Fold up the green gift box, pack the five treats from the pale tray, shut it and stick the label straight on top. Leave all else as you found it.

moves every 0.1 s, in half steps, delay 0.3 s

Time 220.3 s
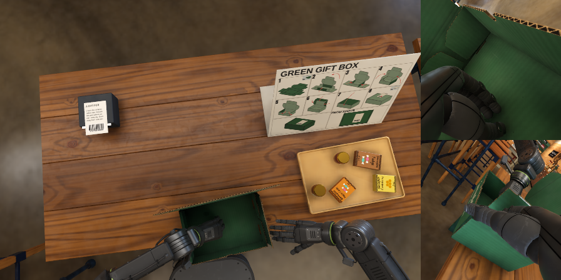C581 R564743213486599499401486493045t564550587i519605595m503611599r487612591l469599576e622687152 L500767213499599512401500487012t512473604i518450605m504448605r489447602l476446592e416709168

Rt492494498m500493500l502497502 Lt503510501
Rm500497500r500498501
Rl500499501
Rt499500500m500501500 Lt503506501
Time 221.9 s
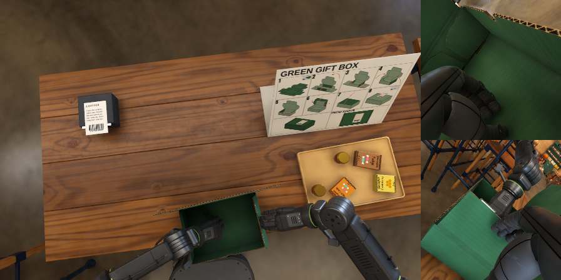C581 R549734223491600498403491477081t513489603i517589604m504589605r490590602l476588586e612690168 L500767213499599512401501487017t513477605i518447605m504448605r489447602l476446592e416709168

R460548490502500492500t500504501i500497501m500497500r500496500l500498501 Lt503497500
R470554492
R478554494t500506501i500494501m500494501r500497500l500498501 Lt503496499i501487502
R486554496t500510502i500495501m500497501r500496500l500497502 Li501488502
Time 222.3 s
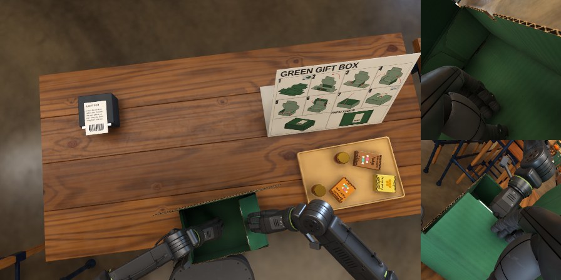C581 R540739221499600499403498477081t513490603i517587604m504588605r490589602l476587586e610690172 L499767213499599512401501487017t512476605i518446605m504448605r489447602l476446592e416709168

R494550498t500520502i500491502m500494501r500494500l501495503
R498544500t501533498i500484501m500490500r500494500 Lt501497500i501488502
R500540500t501530497i500484501 Lt500498500i501488502
R500536500t502530491i500481498m500490499r500497500l500497501
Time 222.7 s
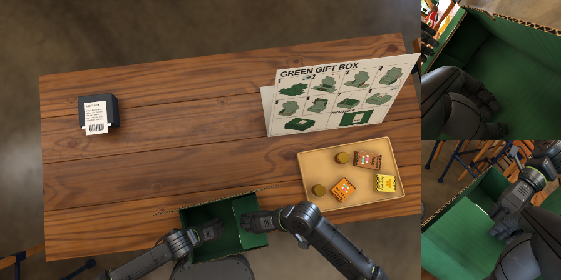C581 R536747220499600500403499477071t513499605i517581606m503585605r490583602l476584588e607694173 L499767213499599512401501487014t514474604i518447605m504448605r489447602l476446592e415710168

R500534500t502521494i500489499m500495500 Lt499499500
R498532500t502520493i500483496m500487499r500496500l500497501 Li501489502
R498530498t501511496i500490497m500492499r500492500l500493501
R500528500t500504499i500496499m500496500r500487500l500488501 Lt498499500
